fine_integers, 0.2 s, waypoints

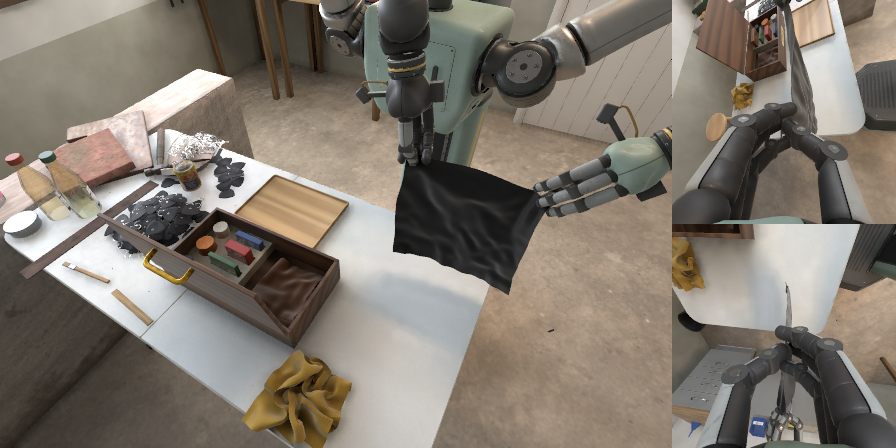R 392 168 315, 6 25 -97, -95 -28 -13, 0, tips 0 -4 144, 23 0 145, 0 12 149, -23 0 145. L 351 400 310, 41 -63 -66, -88 -7 -48, 0, tips 0 6 145, 23 5 144, 0 -8 149, -23 5 144. Base. Camera 885 418 729, -49 -46 -74, -64 77 -4
39182,16784,31508,-23298,17248,1403,0,0,-370,14363,2303,-41,14469,0,1162,14877,-2303,-16,14451,35093,39969,30983,18284,-20514,12371,0,0,594,14460,2303,504,14399,0,-771,14893,-2303,501,14413,0,0,0

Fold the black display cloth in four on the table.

38609,17051,30809,-23754,16666,1320,48,0,378,13992,2303,-54,14470,0,20,14415,-2303,42,14449,34445,40278,31017,18287,-20904,12051,0,0,-464,13936,2303,536,14381,0,502,14367,-2303,532,14395,-1,-1,0
